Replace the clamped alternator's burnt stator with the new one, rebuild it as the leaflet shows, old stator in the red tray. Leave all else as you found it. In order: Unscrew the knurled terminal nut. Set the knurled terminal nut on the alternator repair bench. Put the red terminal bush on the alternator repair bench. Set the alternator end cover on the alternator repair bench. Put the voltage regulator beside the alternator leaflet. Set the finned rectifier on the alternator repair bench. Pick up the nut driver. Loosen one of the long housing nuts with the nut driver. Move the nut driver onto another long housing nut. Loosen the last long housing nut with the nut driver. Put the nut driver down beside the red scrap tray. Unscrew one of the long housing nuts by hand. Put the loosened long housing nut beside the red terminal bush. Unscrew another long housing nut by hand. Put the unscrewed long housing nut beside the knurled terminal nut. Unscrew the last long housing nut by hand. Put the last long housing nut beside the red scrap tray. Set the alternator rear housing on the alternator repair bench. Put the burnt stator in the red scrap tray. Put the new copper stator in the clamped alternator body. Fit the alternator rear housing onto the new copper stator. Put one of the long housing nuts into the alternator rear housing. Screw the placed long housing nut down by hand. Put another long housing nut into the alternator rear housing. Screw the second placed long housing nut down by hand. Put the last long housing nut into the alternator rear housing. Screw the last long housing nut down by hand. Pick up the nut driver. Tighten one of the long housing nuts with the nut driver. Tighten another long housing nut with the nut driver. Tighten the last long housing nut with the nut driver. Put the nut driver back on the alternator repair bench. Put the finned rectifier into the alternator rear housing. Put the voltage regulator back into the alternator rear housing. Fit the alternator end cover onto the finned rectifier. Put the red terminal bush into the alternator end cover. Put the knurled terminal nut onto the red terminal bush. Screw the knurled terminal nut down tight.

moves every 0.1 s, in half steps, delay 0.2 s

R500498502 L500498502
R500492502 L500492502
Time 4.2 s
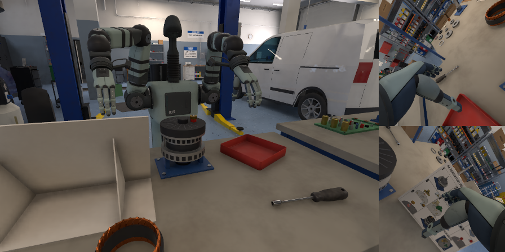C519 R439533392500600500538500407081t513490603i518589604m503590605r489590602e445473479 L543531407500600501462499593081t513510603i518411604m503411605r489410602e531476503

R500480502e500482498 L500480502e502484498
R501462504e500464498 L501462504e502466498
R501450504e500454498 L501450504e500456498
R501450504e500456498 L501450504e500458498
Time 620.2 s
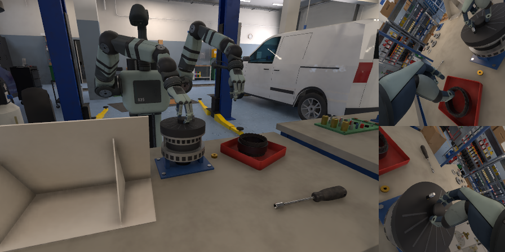C519 R493548412498600499556500417032t512516605i520560605m505561605r492537547e418482461 L544535446499600500494500600022t512485605i512437605m505464562r492466555e509461527

Rt500499500i500501500m500501500
Rt500497500i500503500m500503500
Rt500493500i500507500m500507500r500499502
Rt500489500i500511500m500509500r500498505
Rt500488499i500514500m500511500r500498505
Rt500494500i500512500m500509500r500499505
Rt500499500i500505500m500507500r500499504
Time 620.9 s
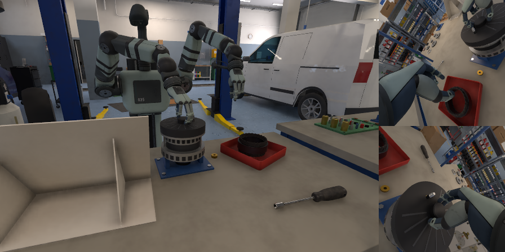C519 R493549412498600499556500417047t512509605i520568605m505569605r492535549e418482461 L544535446499600500494500600022t512485605i512437605m505464562r492466555e509461527

Rt500502500i500498500
Ri500496500
hold
Rm501500500
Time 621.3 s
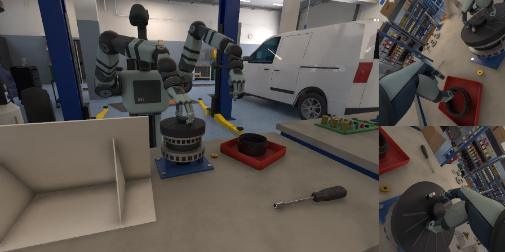C519 R493549412498600499556500417061t512503604i520577605m505577605r492534555e418482461 L544535446499600500494500600022t512485605i512437605m505464562r492466555e509461527

hold
Rm500499500
Rm500498500 Lt500502500i501496501m500500503
Lt500510501i502488502m499497518
Rm500497500 Lt500519500i505481501m498479536
Lt501522499i506481499m499458537
Rm500498500 Lt501516498i506486497m501457524
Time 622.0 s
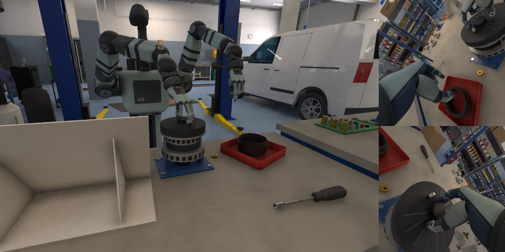C519 R493549412498600499556500417058t512505604i520574605m506577605r492534555e418482461 L544535446499600500494500600027t512488605i513432606m505464568r492466555e509461527

Lm502468507
Rm500499500 Lt500503499m501482500
hold
Li500497499
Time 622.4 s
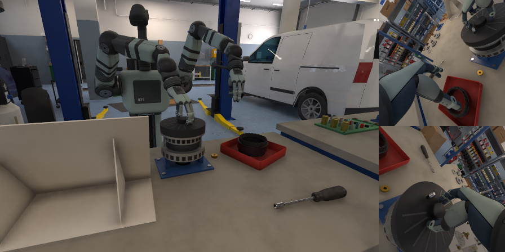C519 R493549412498600499556500417057t512505604i520574605m506575605r492534555e418482461 L544535446499600500494500600080t513509604i520414605m505419606r492466555e509461527

hold
R496494503 L494500501500498500500t500494501i500501500m500502500
R494474501 L482514502500492500500t500491501i500506500m500506500
R488454500498496498500 L466532503500484500500t500488501i500509500m500509500
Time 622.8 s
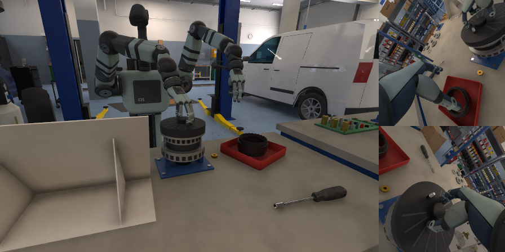C519 R493549412498600499556500417057t512505604i520574605m506574605r492534555e418482461 L544535446499600500494500600081t513510603i520412605m505411605r492466555e509461527

R460454502495484497500 L447552503500474500500t500489500i500509499m500511500
R431464504495472495500 L433566502500468500500t500489500i500509500m500511500
R413474502494464493500 L425576501502464500500t500489500i500510500m500511500
R410482500494462493500 L425578503502462500500i500511500m500511500
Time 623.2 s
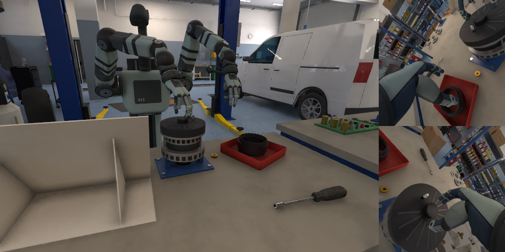C519 R490542412498600497560498420057t512505604i520574605m506574605r492534555e413478462 L538542446498600500483500599065t513498605i520422605m505420605r492466555e504460525

R413486502494462493500 L427580505500462500500t500493500i500511500m500511500
R413488504494462493500 L429580504500462500500i500505500m500505500
R413488504496462491500 L429580504500462502500t500497500i500504500m500505500e440528437
R411490502498462490500 L427578505500462502500t499500500i501500500m500501500e463530440
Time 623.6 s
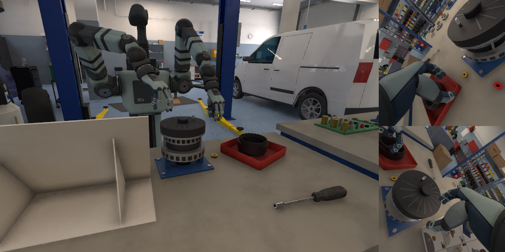C519 R474538412504600494576493436057t512505604i520574605m506574605r492534555e388474459 L525556447499600501460499592043t513488605i520433605m505432605r492466555e490461516

R411492504498462492500 L431576504500462500500t500497500i500503500m500502500e482534440
R413494504498462492500 L437570503500466500500t500499500i500501500e488538439
R417496503498464492500 L451554502500474500500t500498500e493536448
R425496501498468492500 L468536503500482500500t500492498i499504499m500504499r500500499e498526462
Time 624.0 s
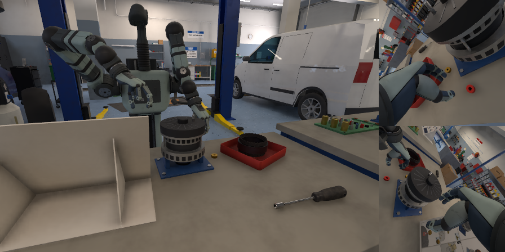C519 R454536413514599494592485463057t512505604i520574605m506574605r492534555e363479459 L508575448499600501435499576034t513485605i520438605m505437605r492466555e480467503

R442494504499474494500 L484518503498490500500t500499500i500499500m500501500r500500501e501516477
R460496504500482498500 Li500499500
R480498502500490500500 L503500504500498500500
hold
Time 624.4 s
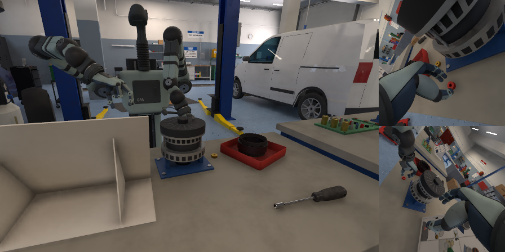C519 R439535413521598496596479483057t512505604i520574605m506574605r492534555e348487461 L501583448499600500425499566027t513480604i520441605m505440605r492466555e479472495

hold
hold
hold
hold
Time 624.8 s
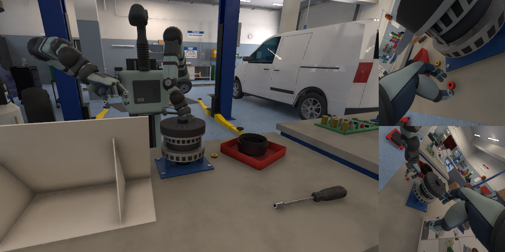C519 R435535413522598497597478490057t512505604i520574605m506574605r492534555e347488462 L501583448499600500424499565031t513482605i520439605m505439605r492466556e479473495

hold
R505498505
R507498505 L503498504
hold
R503498504
hold
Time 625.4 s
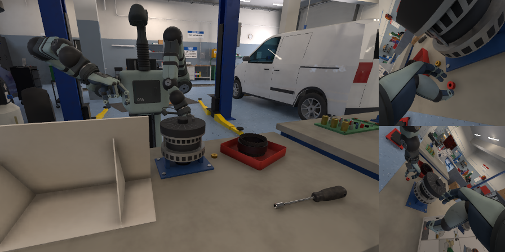C519 R436535414521598497597478489057t512505604i520574605m506574605r492534555e347488461 L501583448499600500424499565031t513482605i520439605m505439605r492466556e479472495

hold
L510512500e523510483
L518526498e541520471
L516532499e538526468
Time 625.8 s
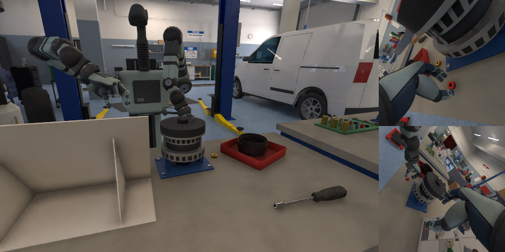C519 R436535414521598497597478489057t512505604i520574605m506574605r492534555e347488461 L501583448499600500424499565031t513482605i520439605m505439605r492466556e479472495

L508530500e527524472
L502524502e519522476
L501520504e516520480
L501512504
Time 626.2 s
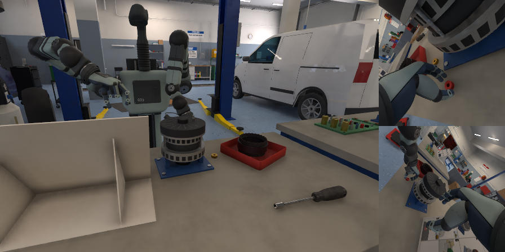C519 R436535414521598497597478489057t512505604i520574605m506574605r492534555e347488461 L503589447499600500424499565031t513482605i520439605m505439605r492466556e486477489

hold
hold
Lt500496500i500503500m500503500
Lt500495500i500504500m500504500
Lt500495500i500504500
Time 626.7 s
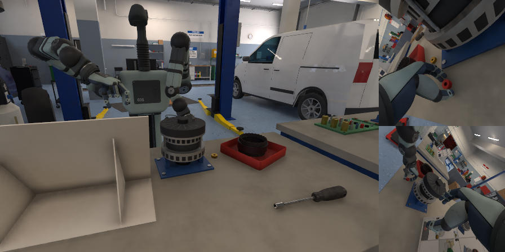C519 R436535414521598497597478489057t512505604i520574605m506574605r492534555e347488461 L503592448499600500424499565031t513482605i520439605m505439605r492466556e488479487

Lt500495500i500504500m500504500
Lt500495499i500504500m500504500
Lt500495499i500504500m500504500
Lt500495500i500504500m500504500
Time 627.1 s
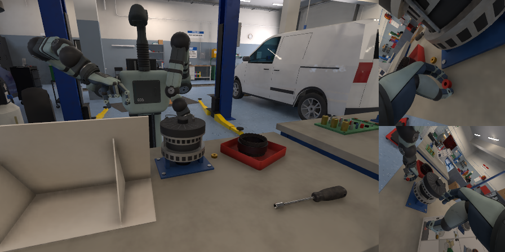C519 R436535414521598497597478489057t512505604i520574605m506574605r492534555e347488461 L503592448499600500424499565022t513479605i520444605m505444605r492466556e489479487

Lt500501500i500504500m500499500
Li500505500
Lt500496499i500501499m500502499r500500499
Lt501490498i499502499m500504499r500500498
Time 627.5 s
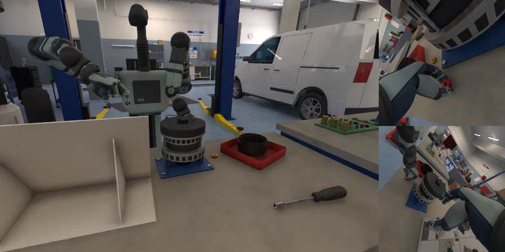C519 R436535414521598497597478489057t512505604i520574605m506574605r492534555e347488461 L504592447499600500424499565017t513477605i520447605m505446605r492466556e488479487

Lt501489498m500505499r500500497
Lt501492498m500503499
Lt501492498i500504499m500504499r500500498
Lr500500498
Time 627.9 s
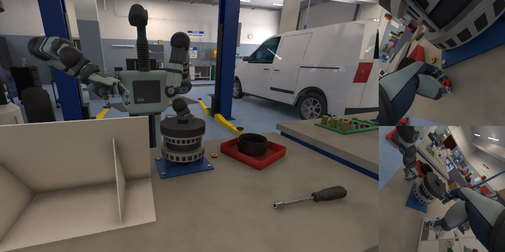C519 R436535414521598497597478489057t512505604i520574605m506574605r492534555e347488461 L503592448499600500424499565015t513475604i520447605m505447605r492466554e488479487

Lr500500498
Lr500500498
L500490502
L500468502i499503499r500500498
L500440502500506500500
L503418504500512500500
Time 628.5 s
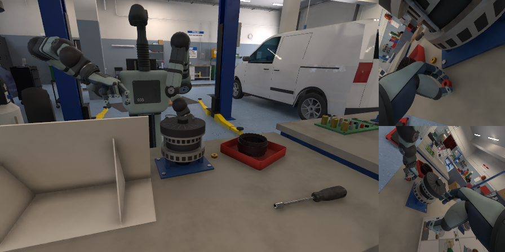C519 R436535414521598497597478489057t512505604i520574605m506574605r492534555e347488461 L503591448499600500424499565015t513475604i520448605m505447605r492466550e488479488

L503404504500518500500r500499498
L503396504500520500500
L502396500500522500500
L500396492500524500500
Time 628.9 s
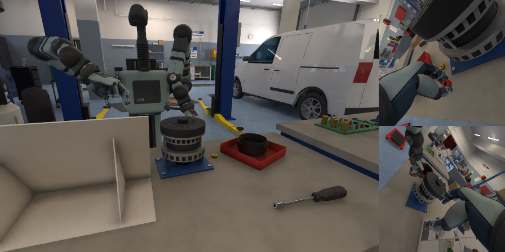C519 R436535414521598497597478489057t512505604i520574605m506574605r492534555e347488461 L504576447499600500429499571015t513475604i520447605m505447605r492466549e492468501

L501400477500524500500
L500406459498526500500e539492541
L500422441498526500500e546506505
L500440422500524500500
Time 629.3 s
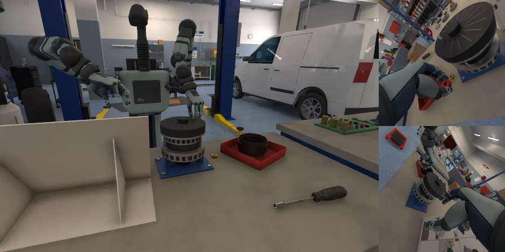C519 R436535414521598497597478489057t512505604i520574605m506574605r492534555e347488461 L504554445499600500442499581015t513475604i520447605m505447605r492465547e497460519

L500458412500522500500
L496468411500522500500
L496474423500518500500
L499480443498512500500
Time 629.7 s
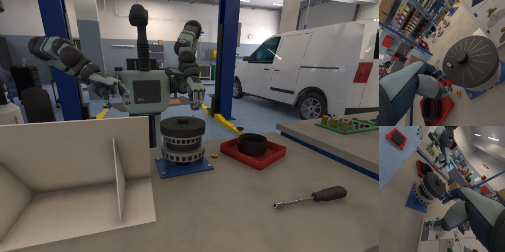C519 R436535414521598497597478489057t512505604i520574605m506574605r492534555e347488461 L504542432499600500455499590015t513475604i520447605m505447605r492465547e502462516

L499488467498508500500
hold
hold
hold
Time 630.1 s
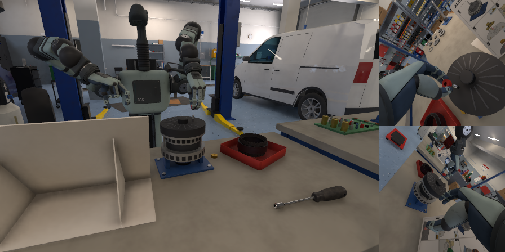C519 R436535414521598497597478489057t512505604i520574605m506574605r492534555e347488461 L503537417498600501466499594015t513475604i520447605m505447605r492465547e502465508

hold
hold
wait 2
L503514504497500496500
L503528504497500495500t500493498m500505498r500499499
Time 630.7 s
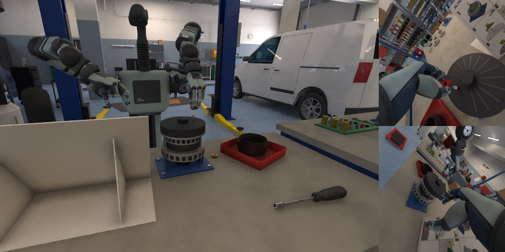C519 R436535414521598497597478489057t512505604i520574605m506574605r492534555e347488461 L502537416499600501467499594015t513475604i520447605m505447605r492465547e502466508

L501532504499500494500
L501526504499500496500
L501522504
L500520502
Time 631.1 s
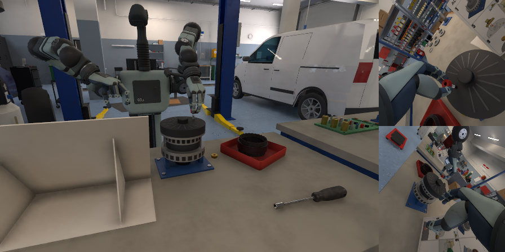C519 R436535414521598497597478489057t512505604i520574605m506574605r492534555e347488461 L503542416502600499467501594015t513475604i520448605m505447605r492464547e501466507

hold
hold
hold
L501506504
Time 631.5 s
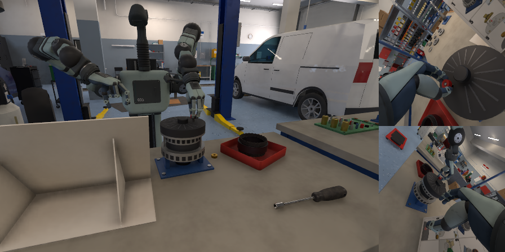C519 R436535414521598497597478489057t512505604i520574605m506574605r492534555e347488461 L503546416502600499467502594015t513475604i520448605m505447605r492464546e501467505

L501514504
L500518502
L502514502
L500508502
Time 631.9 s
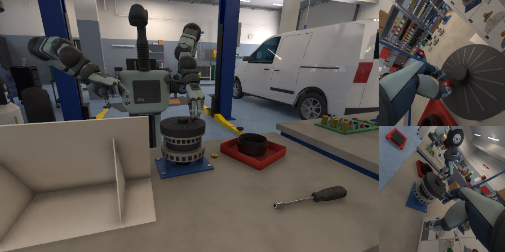C519 R436535414521598497597478489057t512505604i520574605m506574605r492534555e347488461 L503547416502600499467502594015t513475604i520448605m505447605r492464546e501467505

hold
hold
hold
Lt500496499i500501500m500502499
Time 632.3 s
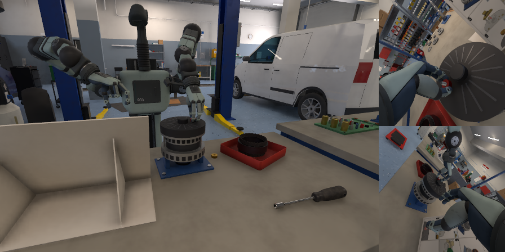C519 R436535414521598497597478489057t512505604i520574605m506574605r492534555e347488461 L503549416502600499467502594015t513475604i520448605m505447605r492464546e502468504

Lt500499500i500500501m500501500
Lt500501500i500499500m500499500
hold
Lt500501500i500499499m500499500
Lt500502500i500498500m500499500
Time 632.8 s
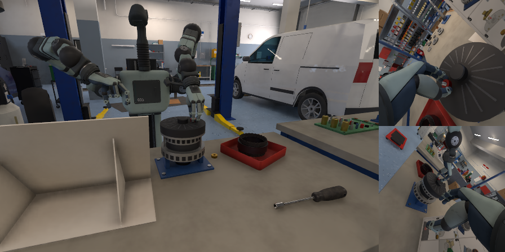C519 R436535414521598497597478489057t512505604i520574605m506574605r492534555e347488461 L503549416502600499467502594016t513476604i520447606m505447605r492464546e502468504

Lt500506500i500495500m500495500
Lt500511500i500492500m500492500r500501504
Lt500512500i500493500r500502506
Lt500511500i500495500r500502506
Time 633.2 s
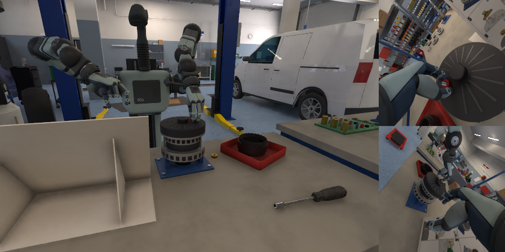C519 R436535414521598497597478489057t512505604i520574605m506574605r492534555e347488461 L503549416502600499467502594020t513477604i520444605m505444605r492464546e502468504

Lm500498500r500501505
hold
Lr500500502
Lt500502501
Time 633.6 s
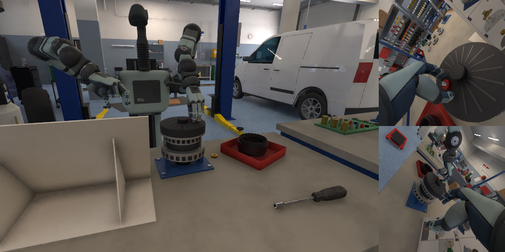C519 R436535414521598497597478489057t512505604i520574605m506574605r492534555e347488461 L503549416502600499467502594038t512488604i520437605m505437605r492466553e502468504

Lt500501501r500500501
Lt501500501
Lt501499501
L503490504
L505468503t500499500
L523452514498502500500t500497500
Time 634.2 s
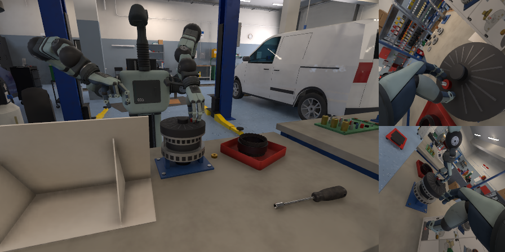C519 R436535414521598497597478489057t512505604i520574605m506574605r492534555e347488461 L503549416502600499467501594038t513488605i520437605m505437605r492466556e502468504

L552456534500504500500t500494499i500502500m500502500r500500499
L571486549500508502500t500498499i500501500m500501500r500501500
L573526548500510502500m500499500r500500501
L561564539500510502500i500499500m500499500r500500501
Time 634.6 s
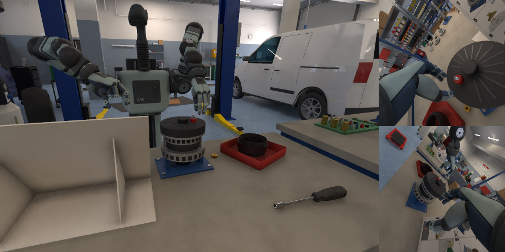C519 R436535414522598498597478489057t512505604i520574605m506574605r492534555e347488461 L508542419502600499469501595035t513485605i520437605m505437605r492466555e504465510

L542588524500510502500
L526600515500510502500
L517604511500508502500
L512602510500508502500
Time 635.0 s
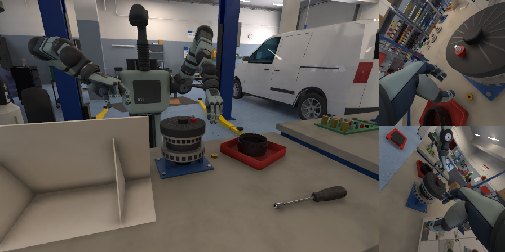C519 R436535414521598497597478489057t512505604i520574605m506574605r492534555e347488461 L520553427501600500476501597035t513485604i520437605m505437605r492466556e516468513

L510600510500508502500
L510584508500506502500
L507562507498504500500e529540474
L505536505498502500500
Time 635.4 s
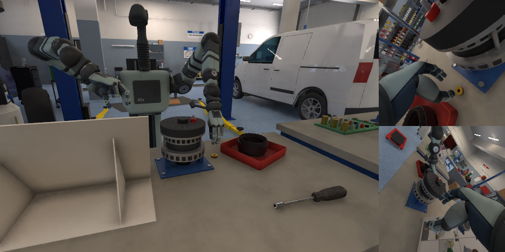C519 R436535414521598497597478489057t512505604i520574605m506574605r492534555e347488461 L523577429499600501482499598035t513485604i520437605m505437605r492466556e524477505

L501514504
hold
L498498502
hold
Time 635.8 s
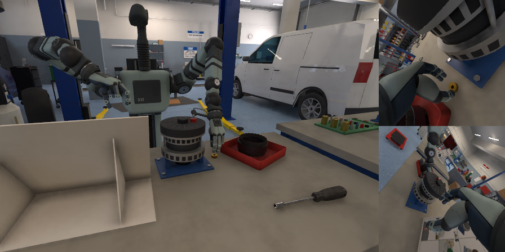C519 R436535414521598497597478489057t512505604i520574605m506574605r492534555e347488461 L524584429499600500484500599035t513485604i520437605m505437605r492466556e528482501

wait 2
L502512502
L506526501
L506530501
L502528502
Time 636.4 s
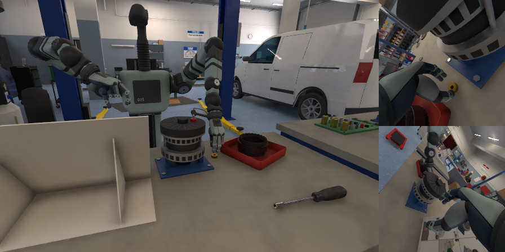C519 R436535414521598497597478489057t512505604i520574605m506574605r492534555e347488461 L524584429499600500484500599035t513485604i520437605m505437605r492466556e529483501

L498524502
L498518502
L500510502
hold
